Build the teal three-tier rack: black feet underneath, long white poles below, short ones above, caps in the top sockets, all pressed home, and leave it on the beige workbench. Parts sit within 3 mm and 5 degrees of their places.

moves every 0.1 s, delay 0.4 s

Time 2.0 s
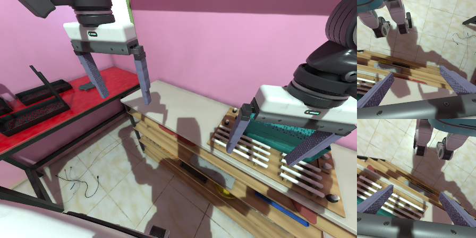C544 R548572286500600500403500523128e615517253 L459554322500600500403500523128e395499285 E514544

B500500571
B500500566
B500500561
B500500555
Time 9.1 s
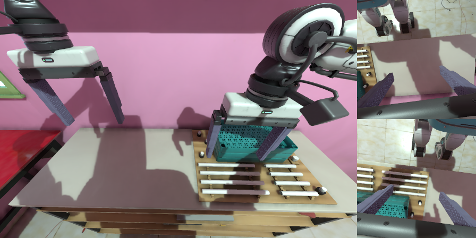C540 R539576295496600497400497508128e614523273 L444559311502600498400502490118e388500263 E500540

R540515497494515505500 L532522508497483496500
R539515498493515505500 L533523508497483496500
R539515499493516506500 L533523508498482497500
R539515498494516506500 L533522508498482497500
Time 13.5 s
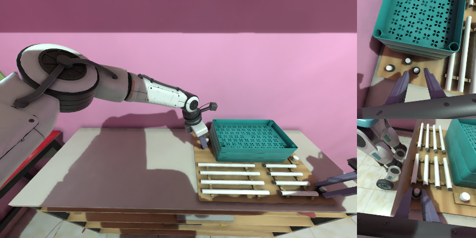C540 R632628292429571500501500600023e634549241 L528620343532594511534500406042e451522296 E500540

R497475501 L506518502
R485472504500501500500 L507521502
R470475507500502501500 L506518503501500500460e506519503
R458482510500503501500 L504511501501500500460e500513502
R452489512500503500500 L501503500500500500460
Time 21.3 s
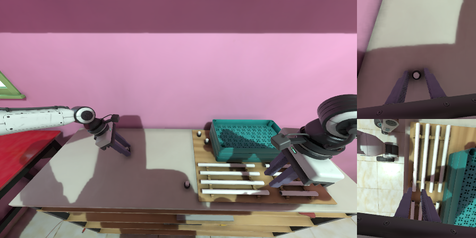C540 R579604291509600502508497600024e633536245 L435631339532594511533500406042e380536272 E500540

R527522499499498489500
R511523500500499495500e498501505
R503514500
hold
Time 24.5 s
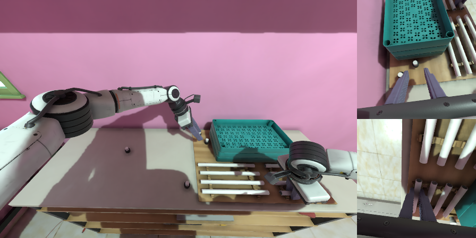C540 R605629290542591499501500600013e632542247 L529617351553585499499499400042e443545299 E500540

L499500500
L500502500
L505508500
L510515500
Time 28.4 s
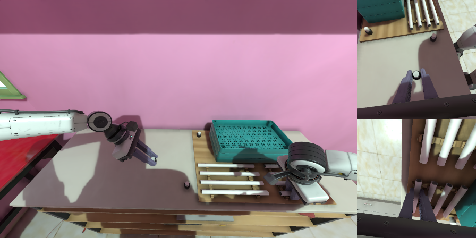C540 R605630290542591499501500600013e632542247 L467621316553585500499500400023e376537268 E500540

L459508480
L468515484
L481520491
L493522497
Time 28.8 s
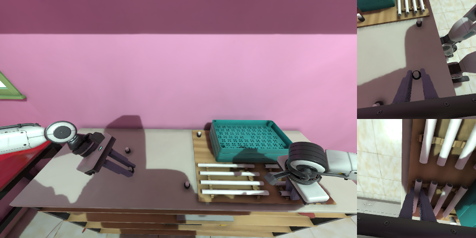C540 R605630290542591499501500600013e632542247 L446621305554584500499500400023e365540247 E500540

L499514500
L500505500
hold
hold
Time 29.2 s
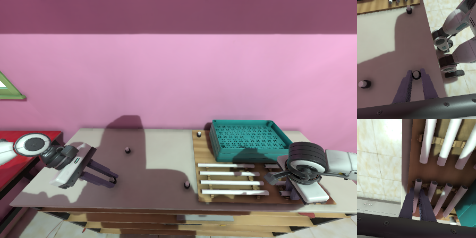C540 R605630290542591499501500600013e632542247 L434628299554584499499500400023e363543240 E500540

hold
L501501499
L501502499
L500502500500500500519
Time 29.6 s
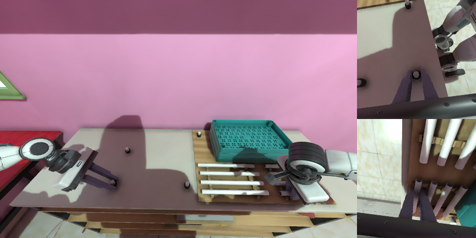C540 R605630290542591499501500600013e632542247 L434631299553585499499500400023e363543240 E500540

hold
L500501500
hold
hold
hold
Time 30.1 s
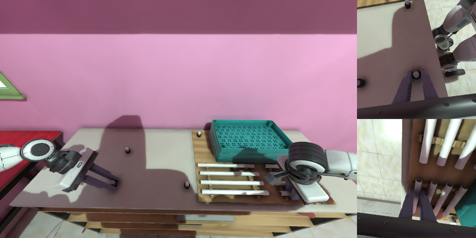C540 R605630290542591499501500600013e632542247 L434632298553585499499500400023e363543241 E500540

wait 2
L493489500
L490478502
L502473511500499500500
L518473521500497500500
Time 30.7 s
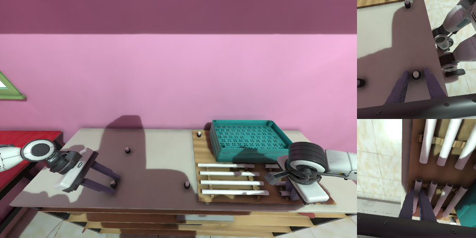C540 R605630290542591499501500600013e632542247 L435632298553585499499500400042e363543241 E500540

L532479526500496500500
L539485528500495500500
L542487529500495500500e518487542
L542487529500495500500
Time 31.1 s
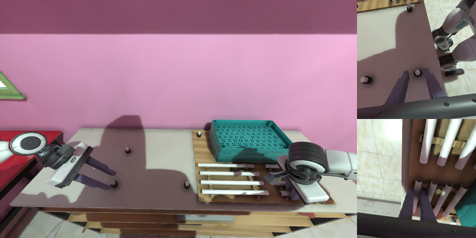C540 R605630290542591499501500600013e632542247 L434622302553585500500500400042e363541241 E500540

L542488529500495500500
L542489529501495499500
L543491530501495499500
L543494530500495500500e533491536
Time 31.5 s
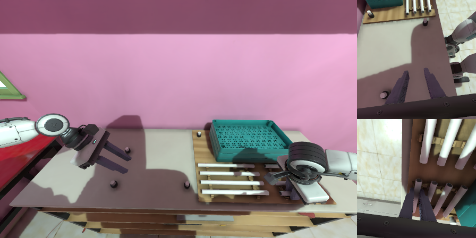C540 R605629290542591499501500600013e633542246 L451615314552585504507500400042e371536259 E500540

L543496529500496500500e536491534
L543498530501495500500e538495531
Re500498501 L543501530501495499500e539499528
L543503530501495499500
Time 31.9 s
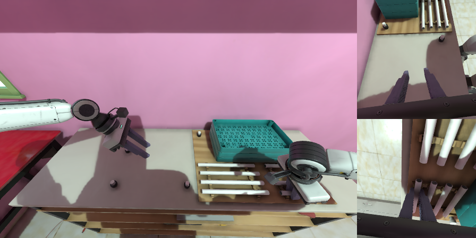C540 R605629290542591499501500600013e633542247 L470610328552585507515499401042e384532276 E500540

L542504530501495500500
L542505530501495500500
L542506530501495500500
L541507530501495500500
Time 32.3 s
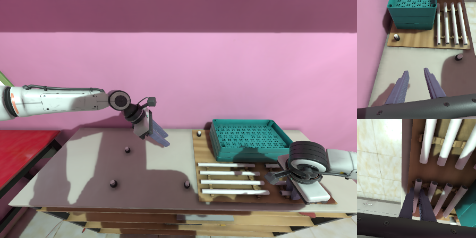C540 R605629290542591499501500600013e632541247 L490610341552585511522499402042e402531289 E500540

L540510528501496500500
L536513525501496500500e547517507
L526517517e536516503
L515518509e522512500
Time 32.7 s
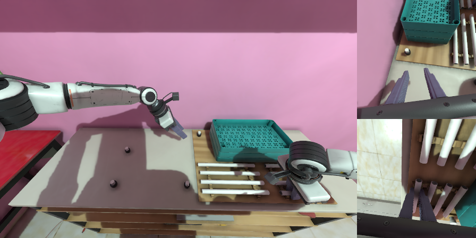C540 R605629290542591499501500600013e632541247 L509612354551585515529499404042e423536297 E500540

R500500500 L506512504e510509500
Le501504500
hold
L499500501
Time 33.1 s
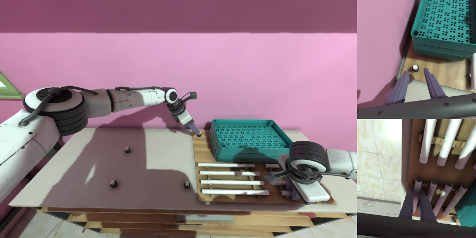C540 R605629290542591499501500600013e632541247 L523619363550585517533499406042e439543299 E500540

hold
L500502500
L504509502
L509516504
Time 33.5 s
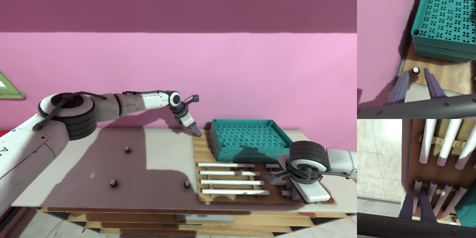C540 R605629290542591499501500600013e632541247 L524620363550585517533500406042e440544299 E500540

L511518503
L509516503
L505510503
hold
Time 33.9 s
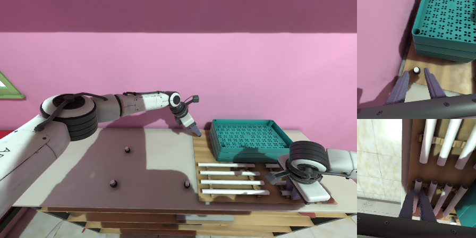C540 R605629290542591499501500600013e632541247 L525623364550585517533500406042e443547299 E500540

hold
L500499500500499500460
L500500500500499500460
L500500500500500500460
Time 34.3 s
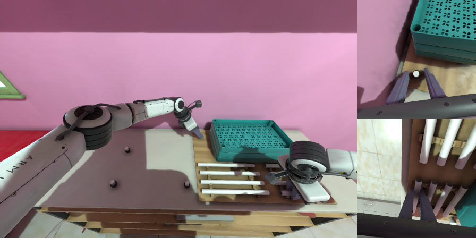C540 R605629290542591499501500600013e632541247 L528629365550585517533500406042e448551298 E500540

hold
L500500500500500500476
hold
hold
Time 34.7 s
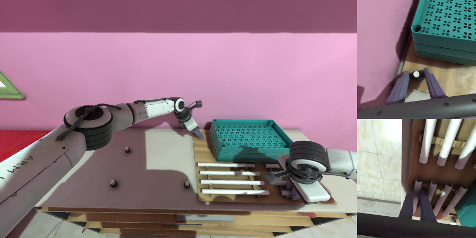C540 R605629290542591499501500600013e632541247 L528628365550585518534500406032e448551298 E500540

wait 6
R500487500 L500489500
R498475501500500502500 L498478498500501500500
R489471503501500507500 L491475488500504500500e478476503
R481473505501501512500 L483480478500506500500
R476478506501502516500 L477491469499509500500
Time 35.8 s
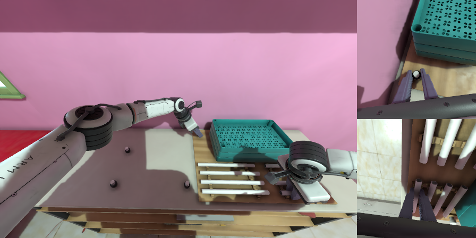C540 R605628290542591499501500600013e633541246 L528628365550585518534500406023e447550298 E500540

R474483507501502518500 L473501463499511500500
R473485508502502518500 L472505462499511499500
R473485508502502518500 L473508463499511500500
R474485507502501518500e500501494 L479513471499509500500e475501494
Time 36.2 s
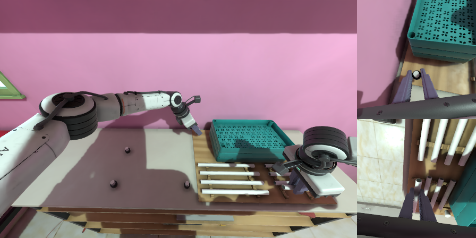C540 R600616291530596500502499600013e634539240 L523619359551585515527501404023e434541299 E500540

R474485507502501518500 L486519480500506500500e485506496
R474485507502502518500 L492521490e494510499
R473483508502502518500 L497520496
R473483508502501518500 L499512499499500501500
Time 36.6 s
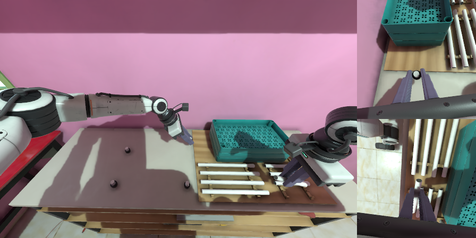C540 R588609295502600502506498600013e635540236 L512622342553585506512500401023e417540297 E500540

R474483507502502518500
R474483507502502518500
R474482507502501518500
R474482507502501518500
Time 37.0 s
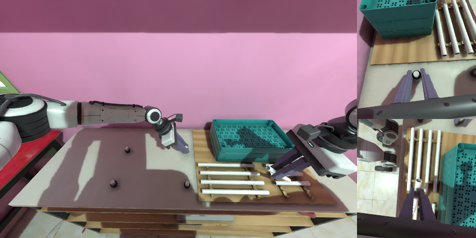C540 R576602298475597505509497600013e636540233 L508630338553585504508500400023e416544296 E500540

R474481508502502519500
R475481508502502519500
R475481507502502518500
R475480507502502518500
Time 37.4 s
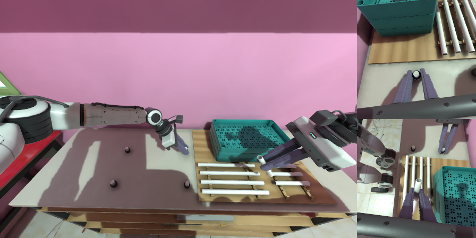C540 R564594301450586509512497599013e636541230 L508630338552585504508500400023e416544296 E500540

R475480507502501518500
R476481508502501518500
R478482507502502516500
R483485505502502513500
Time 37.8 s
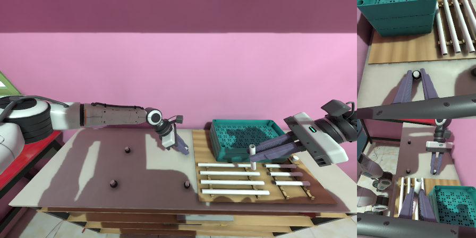C540 R553585304428569513515498599013e636542229 L508630338552585504508500400023e416544296 E500540

R488489503501501510500
R494495502
hold
hold
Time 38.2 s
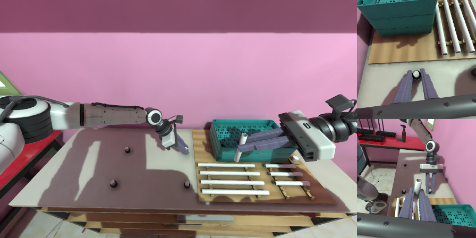C540 R543577307414548516518499598013e636542230 L508630338552585504508500400023e416544296 E500540

hold
L501501500
L501502500
L501503500
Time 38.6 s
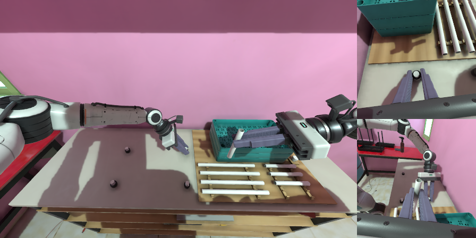C540 R540575308411542517519500598013e636542231 L508630338552585504508500400023e416544296 E500540

L500503500500500500519
hold
hold
hold
hold
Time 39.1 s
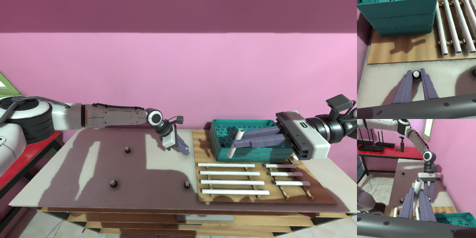C540 R540575308411543517518500598013e636542231 L509631338552585504508500400023e417544296 E500540

L500500501
hold
hold
L494489499
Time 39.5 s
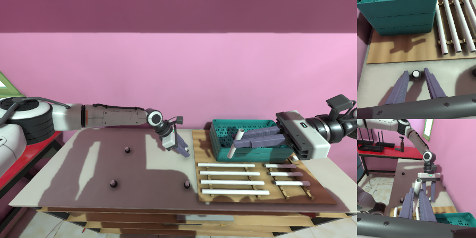C540 R540575308411543517518500598013e636542231 L509631339552585504508499400042e417544296 E500540

L489476497500501499497
L495466491500503494500
L506461483500505489500
L516461477499506486500
L524463473498507484500e486506495
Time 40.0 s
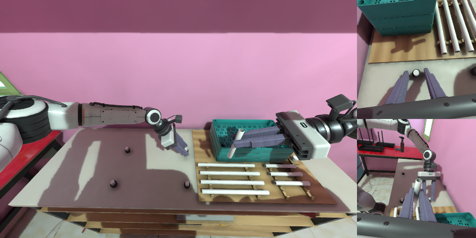C540 R540575308411542517518500598013e636542231 L506626338553585504508500400042e413542295 E500540

L527465472498507484500
L527465473499507483500
L526465473499508483500
L526465473499508483500
